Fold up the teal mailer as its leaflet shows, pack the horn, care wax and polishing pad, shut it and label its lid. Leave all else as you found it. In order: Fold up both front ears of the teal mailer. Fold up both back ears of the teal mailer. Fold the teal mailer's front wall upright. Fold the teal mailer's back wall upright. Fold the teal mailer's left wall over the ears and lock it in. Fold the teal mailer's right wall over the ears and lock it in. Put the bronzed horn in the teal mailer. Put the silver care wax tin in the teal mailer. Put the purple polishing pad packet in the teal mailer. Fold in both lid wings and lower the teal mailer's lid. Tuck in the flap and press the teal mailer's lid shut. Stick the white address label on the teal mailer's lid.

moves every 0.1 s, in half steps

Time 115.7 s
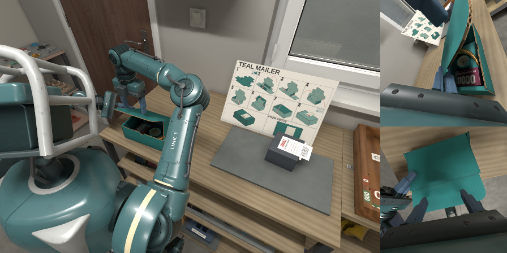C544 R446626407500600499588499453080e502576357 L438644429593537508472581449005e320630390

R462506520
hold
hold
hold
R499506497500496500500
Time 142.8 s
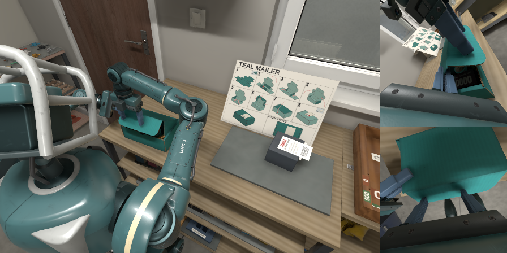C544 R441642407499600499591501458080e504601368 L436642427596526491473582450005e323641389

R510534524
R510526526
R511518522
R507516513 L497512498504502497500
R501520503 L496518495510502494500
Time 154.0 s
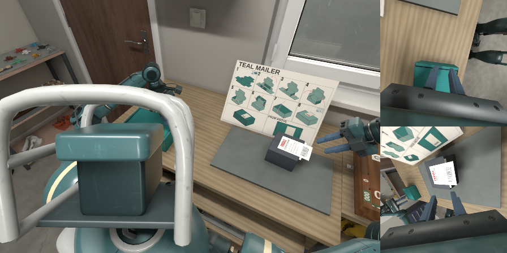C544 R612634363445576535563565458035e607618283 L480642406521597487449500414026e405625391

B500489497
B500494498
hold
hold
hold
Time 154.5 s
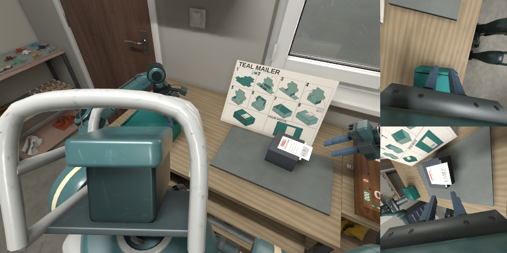C544 R616634361445576535563565457035e610618280 L483642404521597487449500414026e409625390

hold
hold
R505514507
R509530517
R511546525
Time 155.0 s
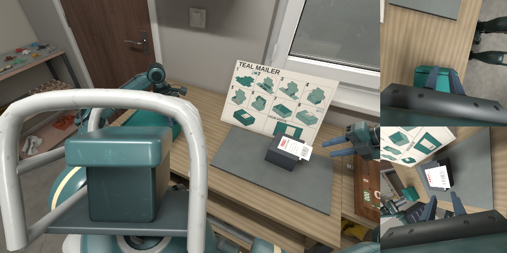C544 R616637363445576535563565457035e610619282 L483642404521597487449500414026e409625390

R512552527501500498500
R507556529
R499556527
R491548520501500498500
R487536516
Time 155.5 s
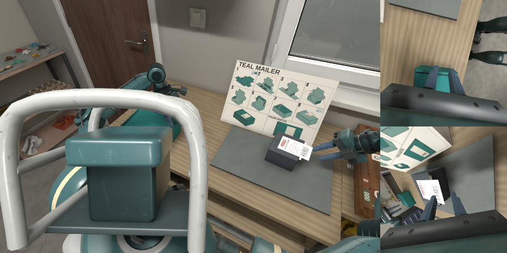C544 R617652370446576535564564458035e608624288 L483642404521597487449500414026e409625390

R491518509
hold
hold
R499500497
hold
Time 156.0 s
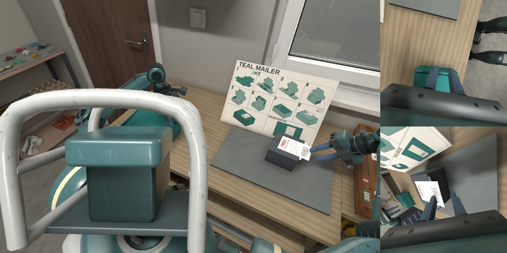C544 R616654371446577536564564458035e608625287 L483642404521597487449500414026e409625390

hold
R493500505
R484500512
R475500516
R471500518
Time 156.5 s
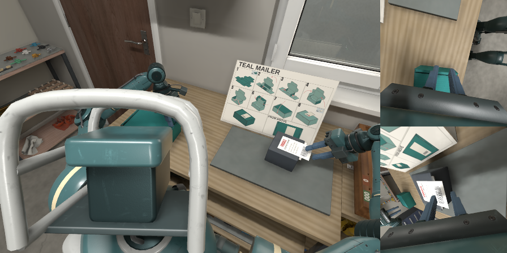C544 R612654373446576536564564458035e607626288 L483642404521597487449500414026e409625390

R475500516
R482498513
R492486507
R494476506e500484504
R494480506
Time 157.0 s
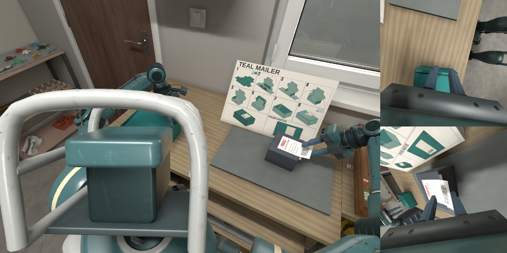C544 R609650375447577535564564458035e607625289 L483642404521597487449500414026e409625390

hold
hold
R498502503500502500466
hold
hold
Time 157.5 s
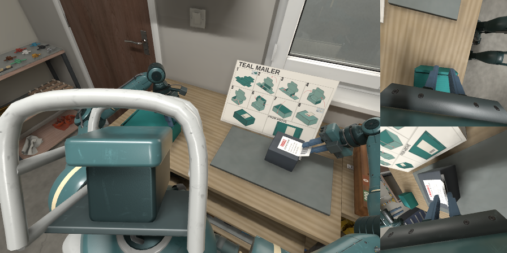C544 R608650376447577536564564457015e607624289 L483642404521597487449500414026e409625390

hold
hold
hold
hold
hold
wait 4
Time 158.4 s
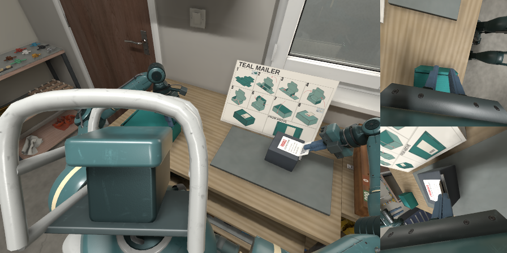C544 R609650376447577536564564457000e607624289 L483642404521597487449500414026e409625390

R495484502
R490468506
R483450509
R484444512
R488440509
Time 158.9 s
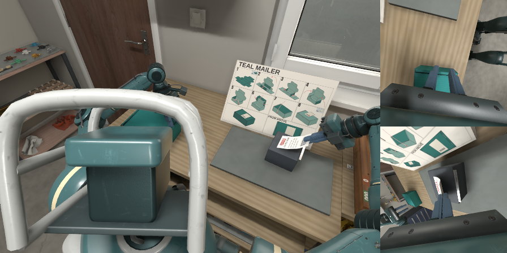C544 R606639377447577536564564457000e606620291 L483642404521597487449500414026e409625390

R492438507
R495438504
R497440501
R498450499
R500460500
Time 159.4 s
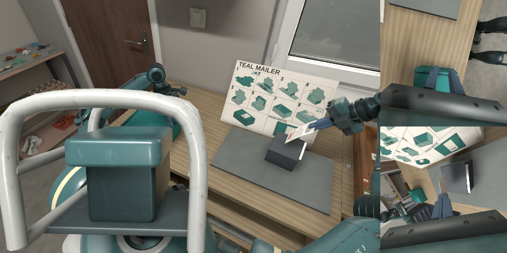C544 R604624378447577536563564457000e604612296 L483642404521597487449500414026e409625390

R501478503
hold
R500500500
hold
hold
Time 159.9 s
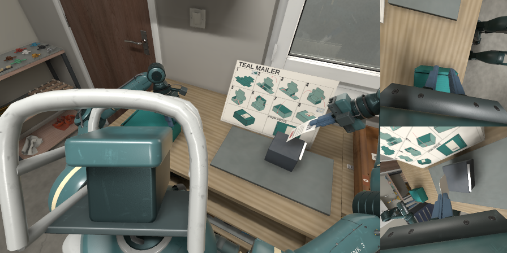C544 R604622378447577536564564457000e603611297 L483642404521597487449500414026e409625390

B499502499
B497505497
B495508494
B494512491
B492515489
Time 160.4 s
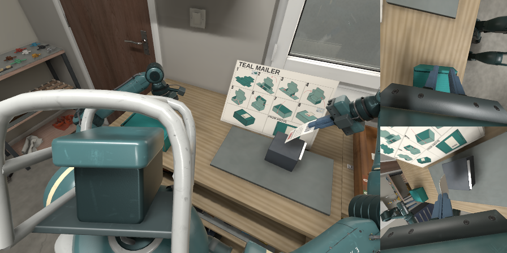C544 R602622376447577537563564456000e600611295 L481642404521597486447500415026e407625391

B490518487
B488521484
B486524482
B485526480
B484528479
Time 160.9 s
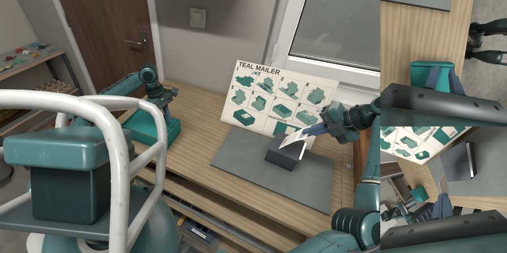C544 R593622367450577540560564452000e587611287 L475642404520597485441500419026e401625395

B483531477
B482534475
B481535474
B480537473
B479538472
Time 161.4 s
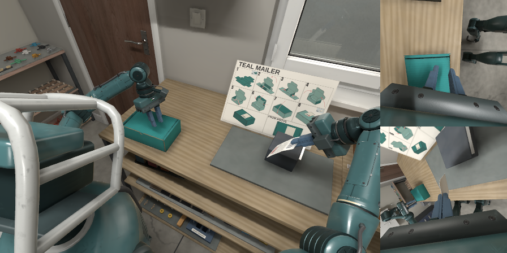C544 R580622356454577545555564446000e567611278 L466642404518597483434500425026e391625403

B478539471
B478539471
B478539471
B479540471
B479540471
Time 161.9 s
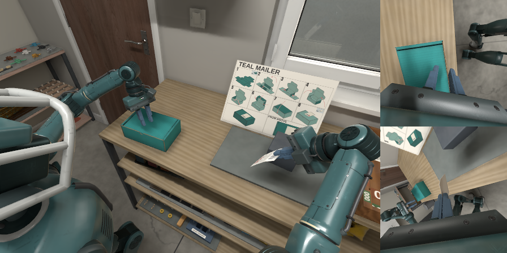C544 R565622346459577549549564441000e541611269 L456642405517597481427500432026e381625413

R500500500 B479539471
B479538472
B479537472
B480535474
B482533475
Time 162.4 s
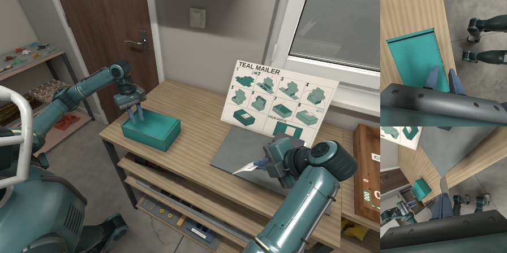C544 R547622337465577554542564436000e517611263 L445642408514597480419500441026e372625423

B483532476
B483530478
B484528480
B486525482
B488522483
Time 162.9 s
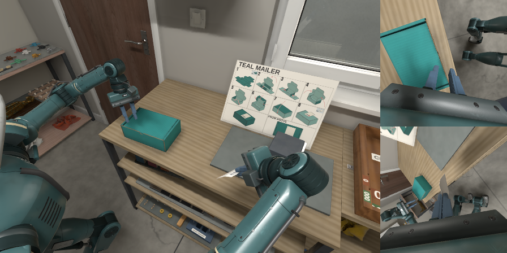C544 R534622332469577556537564433000e497611260 L438642411513597478415500447026e366625432

B490518486
B491516488
B493513490
B494509493
B496506496
